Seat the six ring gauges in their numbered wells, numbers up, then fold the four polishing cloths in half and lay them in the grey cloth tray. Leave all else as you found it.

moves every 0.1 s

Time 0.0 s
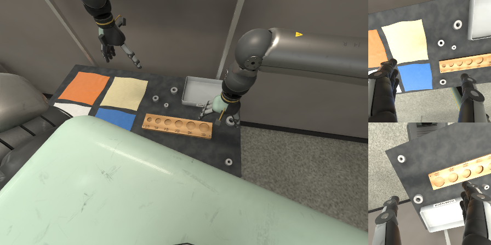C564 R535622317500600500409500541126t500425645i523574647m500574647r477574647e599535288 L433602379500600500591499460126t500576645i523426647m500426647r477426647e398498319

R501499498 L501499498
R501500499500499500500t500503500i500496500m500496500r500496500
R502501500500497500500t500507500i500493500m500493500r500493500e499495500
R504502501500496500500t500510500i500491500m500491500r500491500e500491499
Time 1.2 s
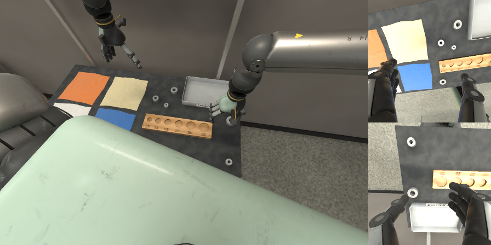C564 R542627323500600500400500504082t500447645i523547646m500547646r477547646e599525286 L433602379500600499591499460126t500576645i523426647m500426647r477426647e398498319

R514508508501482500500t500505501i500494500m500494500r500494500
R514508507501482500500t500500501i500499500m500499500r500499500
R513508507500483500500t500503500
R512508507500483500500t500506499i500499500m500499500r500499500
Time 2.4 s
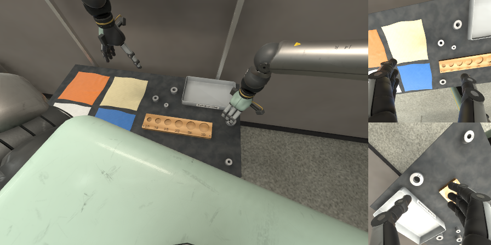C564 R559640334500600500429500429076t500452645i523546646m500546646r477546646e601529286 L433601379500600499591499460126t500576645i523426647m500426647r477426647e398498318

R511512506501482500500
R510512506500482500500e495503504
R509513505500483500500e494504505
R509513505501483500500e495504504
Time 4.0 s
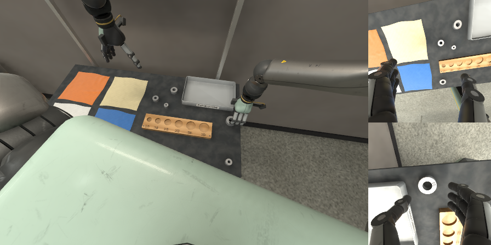C564 R568658341500600500482500402076t500452645i523546646m500546646r477546646e599541289 L433601379500600499591499459126t500576645i523426647m500426647r477426647e398498318

hold
hold
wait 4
R501498498
hold
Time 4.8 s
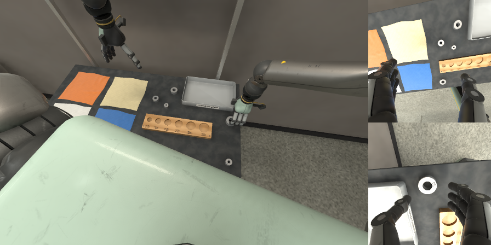C564 R568658341500600500482500402076t500452645i523546646m500546646r477546646e600542289 L433602379500600499591499460126t500576645i523426647m500426647r477426647e398498318

R501499498
hold
hold
R501503499
R501508500
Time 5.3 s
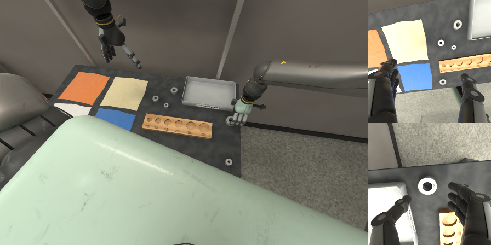C564 R569659341500600500482500402076t500452645i523546646m500546646r477546646e600542289 L433602379500600499591499460126t500576645i523426647m500426647r477426647e398498319

R501513501
R502517502
R502519501
R502519501
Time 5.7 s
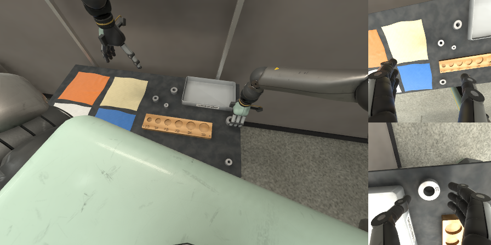C564 R569667342500600500482500402076t500452645i523546646m500546646r477546646e598548290 L433602379500600499591499460126t500576645i523426647m500426647r477426647e398498318

R501519500
R500517499e497522500
R500513498
R502509498
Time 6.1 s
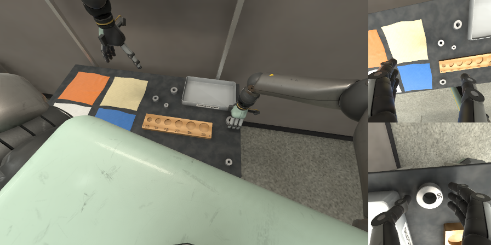C564 R569674343500600500482500402076t500452645i523546646m500546646r477546646e597555290 L433602379500600499591499460126t500576645i523426647m500426647r477426647e398498318

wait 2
R500499499
hold
Rt500501500i500498500m500498500r500498500
Rt500504500i500495500m500495500r500495500
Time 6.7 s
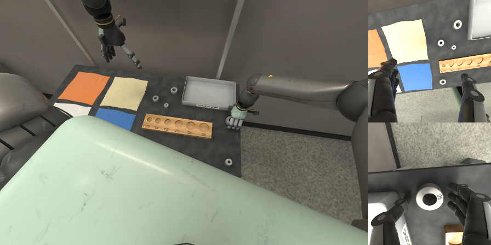C564 R569675343500600500482500402076t500452645i523546646m500546646r477546646e596556290 L433602379500600499591499460126t500576645i523426647m500426647r477426647e398498318

Ri500495500m500495500r500495500
Rt500504500i500495500m500495500r500495500
Rt500504500i500495500m500495500r500495500
Rt500504500i500495500m500495500r500495500
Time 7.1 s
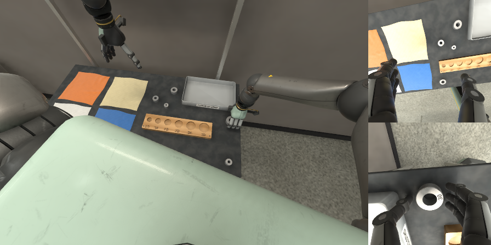C564 R569675343500600500482500402066t500456645i523540646m500540646r477540646e596556290 L433602379500600499591499460126t500576645i523426647m500426647r477426647e398498318

Rt500504500i500495500m500495500r500495500
Rt500505500i500495500m500495500r500495500
Rt500505500i500495500m500495500r500495500
Rt500505500i500495500m500500501r500495500
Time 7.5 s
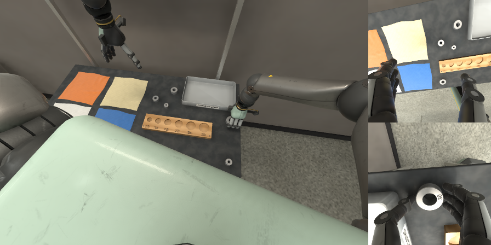C564 R569675343500600500482500402057t500461645i523534646m500535647r477534646e596556290 L433602379500600499591499460126t500576645i523426647m500426647r477426647e398498318

Rt500505500i500495500m500501500r500495500
Rt500500499i500495500r500495500
Rt500499500i500495500r500495500
Ri500495500r500501500
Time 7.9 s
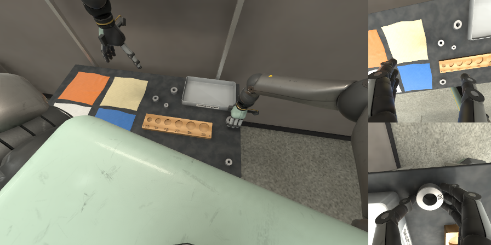C564 R569675343500600500482500402057t500462645i523528647m500537647r477530647e596556290 L433602379500600499591499460126t500576645i523426647m500426647r477426647e398498318

Ri500495500r500501500
Ri500495500
Ri500495500
R501498499t500504500i500499500m500498500r500498500
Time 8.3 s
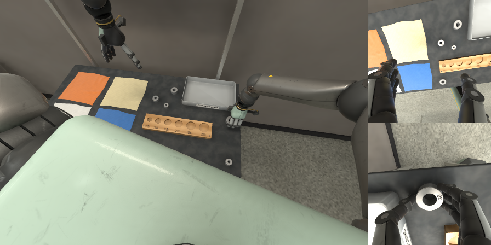C564 R570675342500600500482500402057t500462645i523524647m500536647r477531647e596556290 L433602379500600499591499460126t500576645i523426647m500426647r477426647e398498318

R500494499t500510498i500496499m500495499r500495499
R500488499t500516497i500493498m500492499r500492499
R500481499t500516496i500492497m500491499r500491498
R499475498t500513497i500493498m500492499r500491498
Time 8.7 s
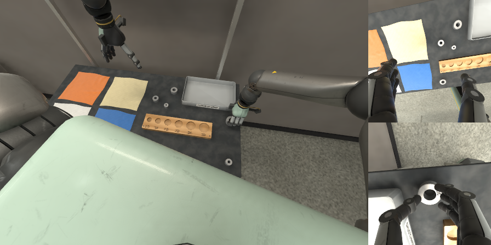C564 R569669343500600500482500402035t500476642i523517645m500529646r477523645e598553289 L433602379500600499591499460126t500576645i523426647m500426647r477426647e398498318

R494470497t500510498i500493499m500492499r500492499
R488468494t500509498i500493499m500492499r500493499
R478474491t500496503i500503502m500501501r500502502
R470483490t500497504i500502503m500500502r500501502
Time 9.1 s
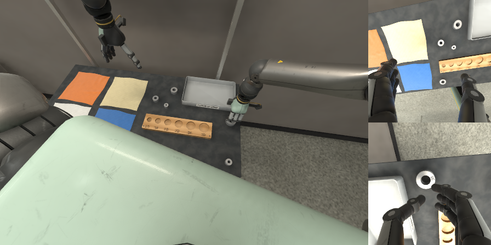C564 R562657340500600500482500402025t500481642i523514645m500524646r477518646e599545289 L433602379500600499591499460126t500576645i523426647m500426647r477426647e398498319

R466491489t500498503i500500502m500498501r500499501
R465496489t500502502i500497501r500496501
R464499488t500504500i500495500m500495500r500496500
R465499488t500504500i500495500m500496500r500496500e481501510
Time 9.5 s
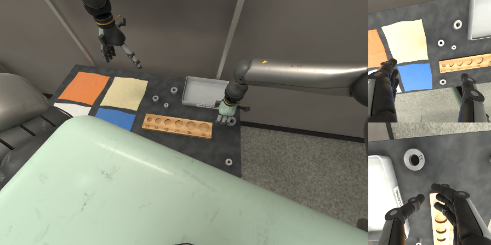C564 R546656336500600500482500402021t500481645i523512647m500520646r477515647e594545292 L433602379500600499591499460126t500576645i523426647m500426647r477426647e398498318

R466499488t500505500i500495500m500496500r500495500
R468499489t500505500i500495500m500495500r500495500
R472499490t500504500i500495500r500495500
R478500492t500505500m500496500r500495500
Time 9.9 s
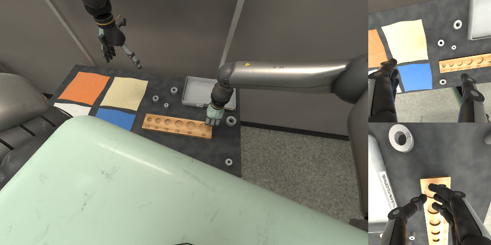C564 R533656332500600500482500402011t500486645i523506647m500515646r477510647e586546296 L433602379500600499591499460126t500576645i523426647m500426647r477426647e398498319

R484502494t500505500m500495500r500495500
R491502496t500505500r500495500
R496501497t500505500m500495500
Rt500505500m500495500
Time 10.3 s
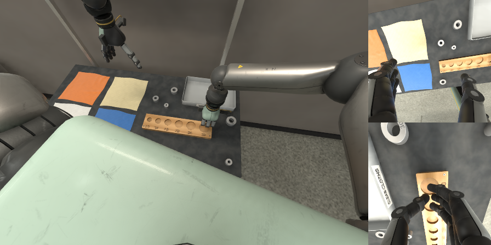C564 R529657331500600500482500402001t500492645i523504647m500510647r477505647e583547297 L433602379500600499591499460126t500576645i523426647m500426647r477426647e398498319

Rm500495500
Rt500502500m500495500
R501499499t500500499m500500499
R505499500t500491501i500510502m500509501r500510502
R511499502t500476502i500526502m500523501r500526502
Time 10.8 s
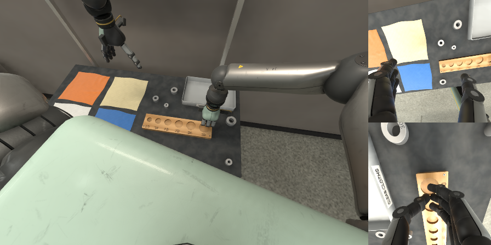C564 R530657331500600500482500402001t500491645i523506647m500510647r477506647e584547297 L433602379500600499591499460126t500576645i523426647m500426647r477426647e398498319

R517499504t500466501i500539500m500535500r500539500
R523499505
R528499506t500477498i500519498m500519498
R531499507i500509499m500508499r500509499
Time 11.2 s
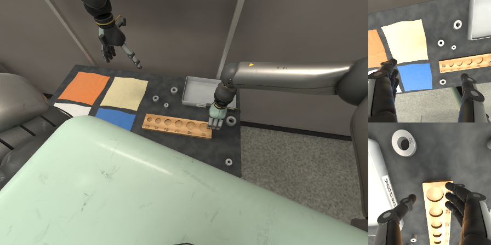C564 R539657334500600500482500402065t500460646i523543648m500543647r477543648e589546294 L433602379500600499591499460126t500576645i523426647m500426647r477426647e398498319

R532499508i500504499r500504499
R531499508
R531499508
R531499507
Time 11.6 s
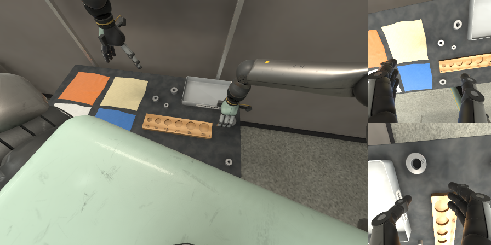C564 R553657338500600500482500402076t500452645i523546647m500546647r477546647e595545291 L433602379500600499591499460126t500576645i523426647m500426647r477426647e398498318

R531501508
R530504507
R526507506e504502499
R519510504
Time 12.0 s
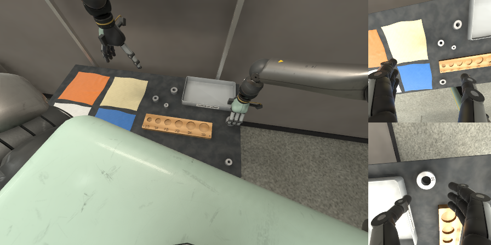C564 R565658342500600500482500402076t500452645i523546647m500546647r477546647e599545289 L433602379500600499591499460126t500576645i523426647m500426647r477426647e398498318

R511509502
R507507501
R503504500
hold
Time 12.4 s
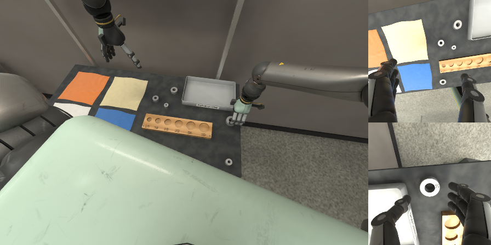C564 R569662343500600500482500402076t500452645i523546647m500546647r477546647e599547289 L433601379500600499591499460126t500576645i523426647m500426647r477426647e398498318

hold
hold
R501504498
R501510498
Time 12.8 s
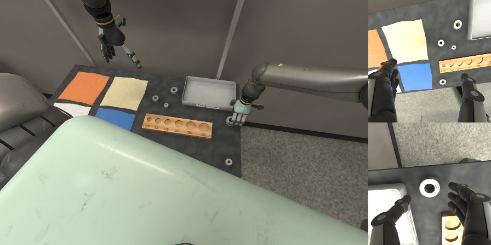C564 R569663343500600500482500402076t500452645i523546647m500546647r477546647e599548289 L433601379500600499591499460126t500576645i523426647m500426647r477426647e398498318

R500516499
R500518499
R500520498
R500519499
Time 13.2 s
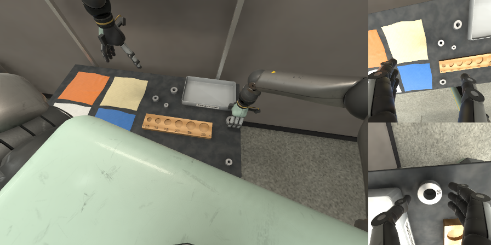C564 R569672343500600500482500402076t500452645i523546647m500546647r477546647e597553290 L433601379500600499591499460126t500576645i523426647m500426647r477426647e398498318

R500516498
R500511499
hold
hold
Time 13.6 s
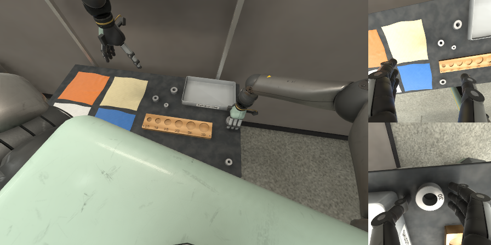C564 R569676343500600500482500402076t500452645i523546647m500546647r477546647e595557290 L433601379500600499591499460126t500576645i523426647m500426647r477426647e398498318

R501499498
hold
Rt500502500i500498500m500499500r500498500
Rt500505500i500495500m500496500r500495500
hold
Ri500495500m500495500r500495500
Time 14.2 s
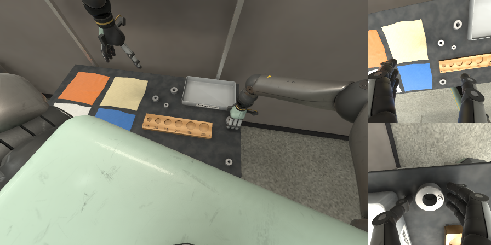C564 R569676343500600500482500402069t500456645i523542647m500543647r477542647e596557290 L433601379500600499591499460126t500576645i523426647m500426647r477426647e398498318

Rt500504500i500495500m500495500r500495500
Rt500504500i500495500m500495500r500495500
Rt500504500i500495500m500495500r500495500
Rt500505500i500495500m500495500r500495500
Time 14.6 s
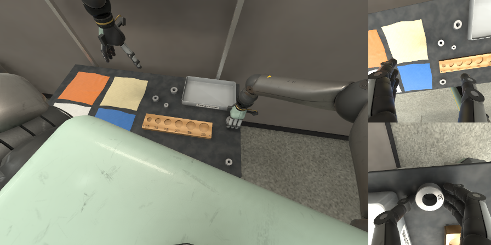C564 R569676343500600500482500402060t500459645i523537647m500537647r477537647e596557290 L433601379500600499591499460126t500576645i523426647m500426647r477426647e398498318

Rt500505500i500495500m500495500r500495500
Rt500505500i500495500m500495500r500495500
Rt500505500i500495500m500500499r500495500
Rt500500499i500495500r500495500
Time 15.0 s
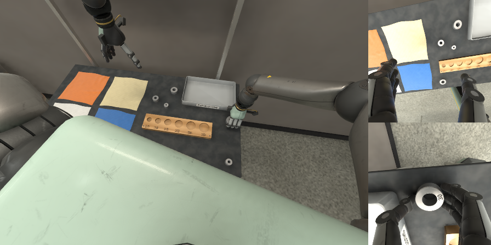C564 R569676343500600500482500402055t500463645i523531647m500536647r477531647e596557290 L433601379500600499591499460126t500576645i523426647m500426647r477426647e398498318

Ri500495500r500495500
Rt500499500i500495500r500495500
Ri500495500r500495500
Ri500499500r500495500
Rt500511499i500496499m500495500r500496499
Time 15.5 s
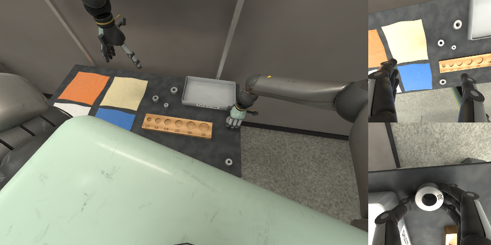C564 R569676343500600500482500402057t500461645i523527647m500536646r477526647e596557290 L433601379500600499591499460126t500576645i523426647m500426647r477426647e398498318

Rt500521495i500491497m500490499r500492497
Rt500529491i500486496m500486498r500487496
Rt500527492
R500499499t500527492i500484496m500484498r500485496
